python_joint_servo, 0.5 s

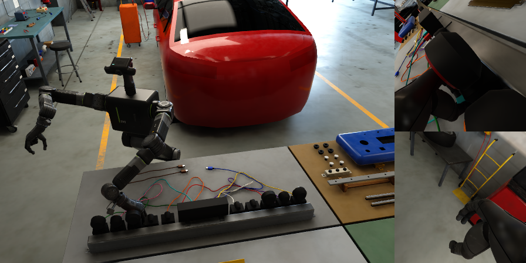R joints 130 74 -115 122 -113 85 -91, 442 -368 219, 10 9 -99, 76 -65 1, 44, tips 15 17 124, 23 76 125, 7 76 126, -10 41 66, -21 39 60. L joints 91 16 -118 46 -96 97 -39, 589 292 16, 3 1 -100, 35 -94 0, 12, tips 15 -33 124, 23 -61 125, 6 -60 125, -10 -41 58, -21 -41 53. Torso joints 302. Base. Camera 1431 919 1191, -79 -28 -55, -32 95 -3
right.servo_j([2.261, 1.291, -2.006, 2.128, -1.975, 1.490, -1.585])
right.gripper.move(0.044)
right.move_thumb(0.015, 0.017, 0.124)
right.move_index(0.023, 0.076, 0.125)
right.move_middle(0.007, 0.076, 0.126)
right.move_ring(-0.010, 0.041, 0.066)
right.move_little(-0.021, 0.039, 0.060)
left.servo_j([1.596, 0.284, -2.062, 0.807, -1.669, 1.687, -0.686])
left.gripper.move(0.012)
left.move_thumb(0.015, -0.033, 0.124)
left.move_index(0.023, -0.061, 0.125)
left.move_middle(0.006, -0.060, 0.125)
left.move_ring(-0.010, -0.041, 0.058)
left.move_little(-0.021, -0.041, 0.053)
torso.move(0.302)
base.move(0.000, 0.000, 0.000)

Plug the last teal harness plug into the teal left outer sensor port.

right.move_index(0.024, 0.077, 0.126)
right.move_middle(0.007, 0.076, 0.125)
right.move_little(-0.021, 0.040, 0.060)
left.servo_j([1.631, 0.340, -2.056, 0.982, -1.662, 1.712, -0.577])
left.gripper.move(0.000)
left.move_thumb(0.017, -0.057, 0.114)
left.move_index(0.021, -0.048, 0.120)
left.move_middle(0.005, -0.047, 0.119)
left.move_ring(-0.011, -0.042, 0.057)
left.move_little(-0.021, -0.041, 0.052)
